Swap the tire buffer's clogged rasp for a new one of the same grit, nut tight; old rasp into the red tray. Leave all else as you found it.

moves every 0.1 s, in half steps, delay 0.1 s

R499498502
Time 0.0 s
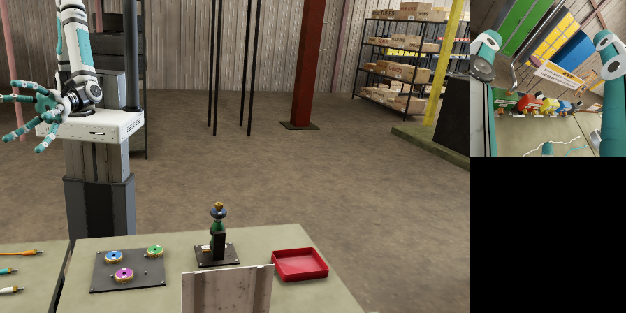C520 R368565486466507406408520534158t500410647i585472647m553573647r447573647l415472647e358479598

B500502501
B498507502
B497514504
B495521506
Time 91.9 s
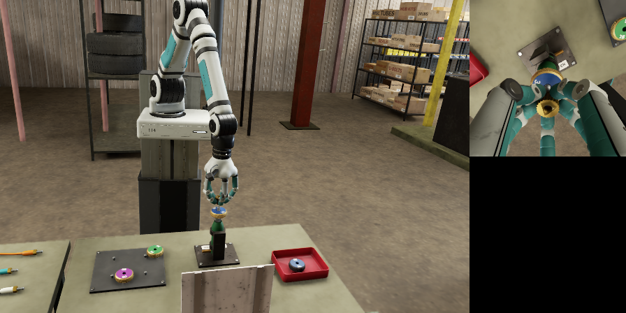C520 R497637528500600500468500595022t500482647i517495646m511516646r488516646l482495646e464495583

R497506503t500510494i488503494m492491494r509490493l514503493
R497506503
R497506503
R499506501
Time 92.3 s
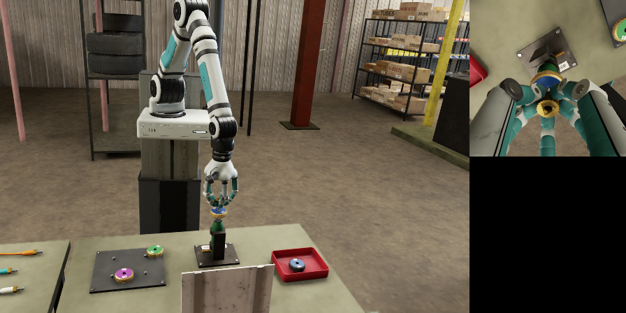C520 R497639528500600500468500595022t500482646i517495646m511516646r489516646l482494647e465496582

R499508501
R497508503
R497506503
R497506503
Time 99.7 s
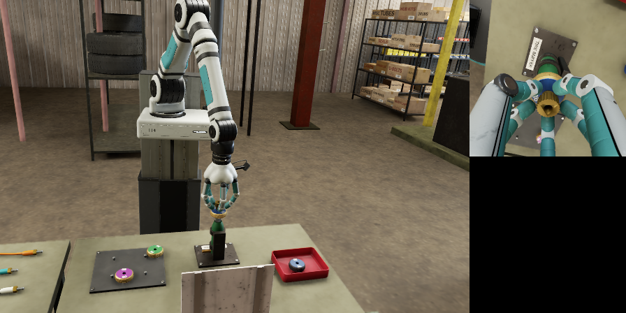C520 R497641528500600500481500402032t500476647i523492646m514520646r486520647l477492647e466497581

R497498503500400500500
R499496501500400500500
R499496501500400500500
R497498503500398500500
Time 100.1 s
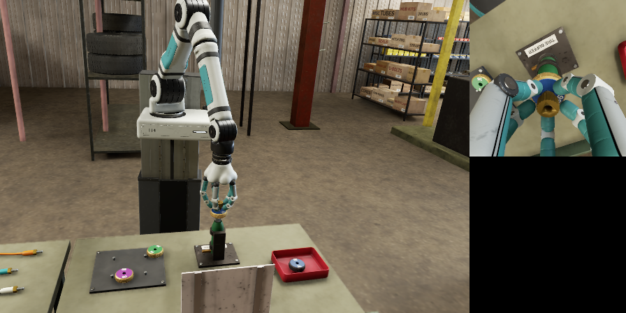C520 R497641528500600500555500416032t500476647i524492646m514520646r486520647l477492647e466496581

R497498503500398500500
R497498500500400500500
R497498500500400500500
R497498503500400500500
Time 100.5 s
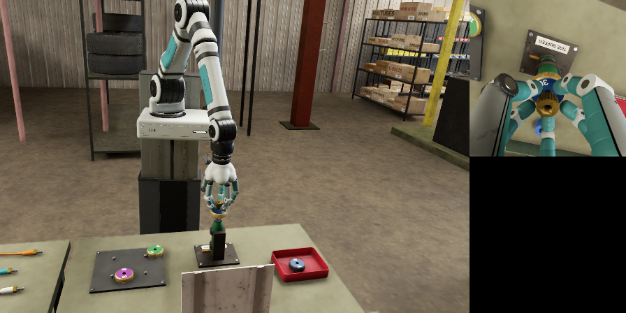C520 R497641528500600500598500478032t500476647i524492646m514520646r486520647l477492647e465497581

R497498503500400500500
R497498503500398500500
R499496501500398500500
R499496501500400500500
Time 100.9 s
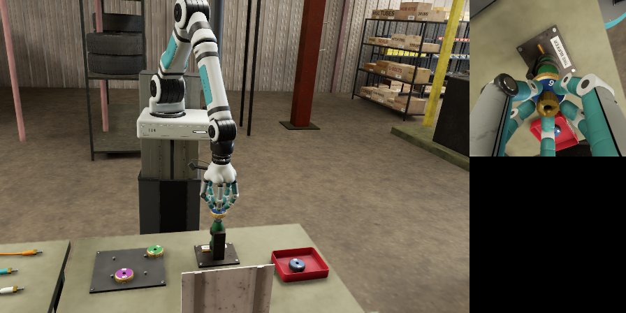C520 R497641528500600500585500553032t500476647i524492646m514520646r486520647l477492647e465496581

R499498501500400500500
R497498503500400500500
R497498503500400500500
R497498503500402500500
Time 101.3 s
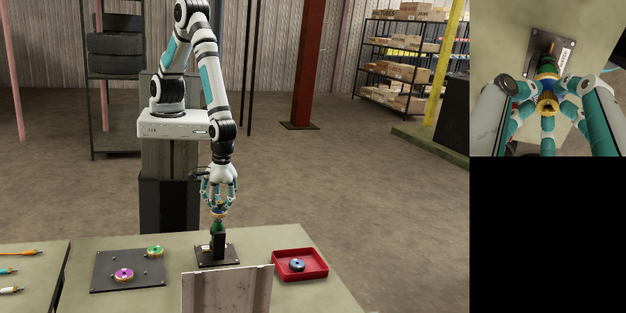C520 R497641528500600500524500597032t500476647i524492646m514520646r486520647l477492647e465496581

R499498501499418499500
R499498501499440499500
R497498503500468500500
hold
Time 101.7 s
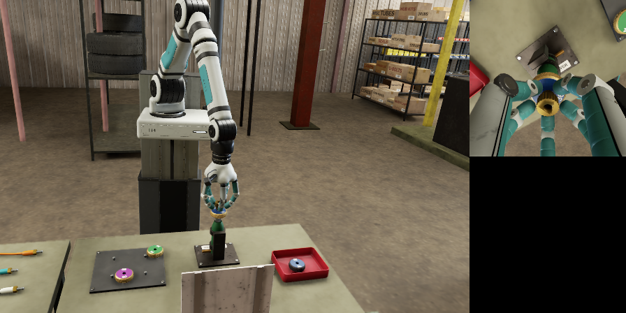C520 R497641528500600500469500595032t500476647i524492646m514520646r486520647l477492647e465496581

hold
Rt500502500i499501500m500499500r501499500l503501500
R499498501500502500500t500506500i496502500m498496500r503496500l506502500
R499498501500506500500
R499498501500510500500t500506500i496501500m497496500r503496500l506502499
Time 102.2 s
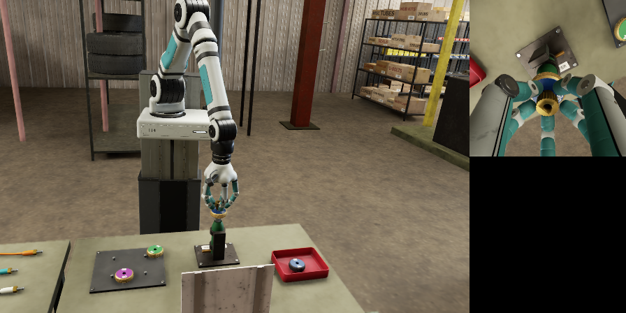C520 R497641528500600500469500595028t500479647i522493646m513518646r487518647l480493647e466497581

R497498503500518500500t500501499i495501500m497496500r503496500
R497498503499530499500t500500499m499500500r500499500l501500499
R497498503499546499500t500502499i499500500m499499499r501498499l502500499
R497498503500564500500t500507497i495502497m496495497r504494496l508502496
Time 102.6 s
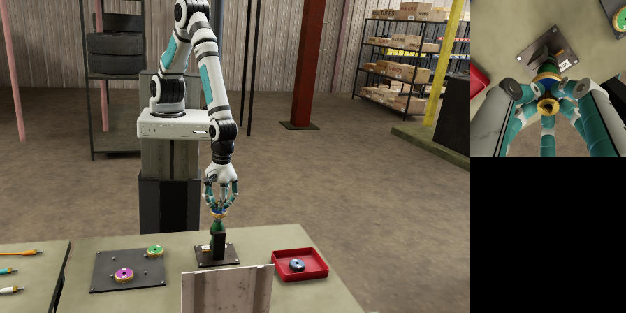C520 R497641528500600500487500599025t500480647i519493647m512516647r488516648l481494647e465496581

R497498503500582500500t500511495i491504494m493491494r507490493l513504493
R497498503500596500500t500513494i487505492m491488492r509487492l517505491
R497498503500604500500m491489493
R497498503500604500500
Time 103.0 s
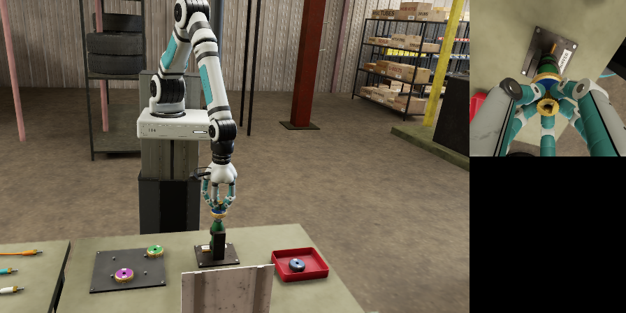C520 R497641528500600500551500586021t500482647i518494646m512515646r489515646l482495647e465496581

R497498503500604500500t500511495i489504494l515504492
R497498503500604500500
R499498501500604500500
R499498501500604500500
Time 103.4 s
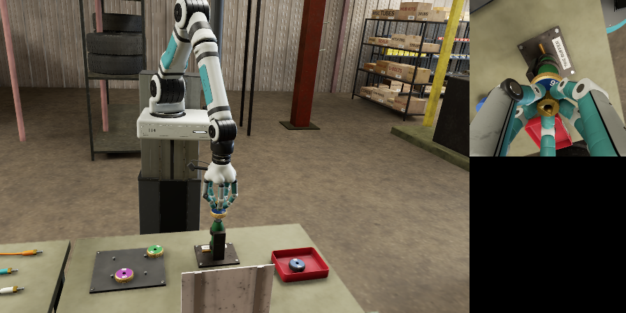C520 R497641528500600500597500524021t500482647i518494646m512515646r489515647l482495647e466497581

R499498501499604499500
R499498501499604499500
R499498501500604500500
R499498501500606500500
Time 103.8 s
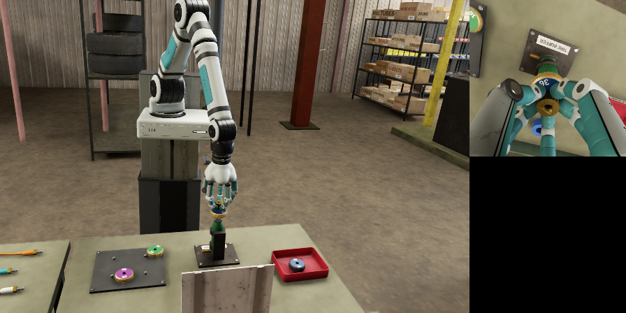C520 R497641528500600500585500447021t500482647i518494646m512515646r489515647l482495647e466497581

R499498501500606500500
R499498501499604499500
R499498501499604499500l516503492
R499498501499604499500
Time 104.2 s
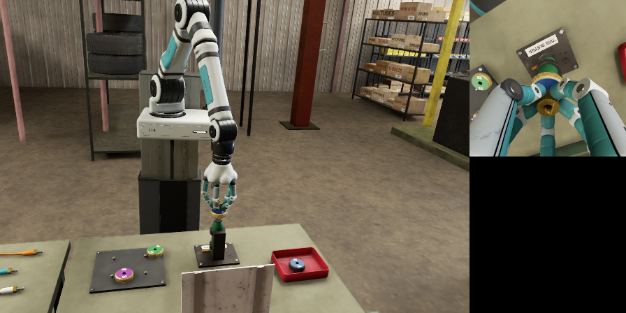C520 R497641528500600500520500402021t500482647i518494646m512515646r489515647l482495647e466497581

R499498501500604500500
R499498501500604500500
R497498503499604499500
R496498501499604499500
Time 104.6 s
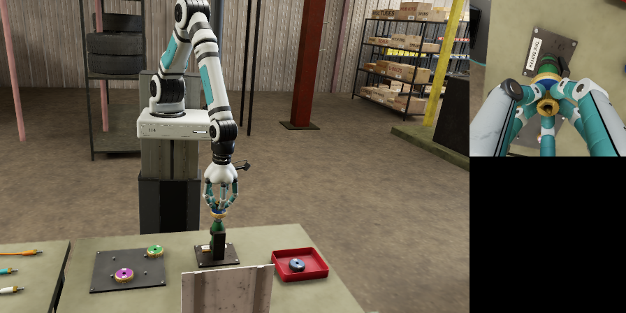C520 R497641528499600500444500417021t500482647i518494646m512515646r489515647l482495647e466497581

R496498501499604499500
R497498503500604500500
R497498503500604500500m490490493
R497498503500604500500
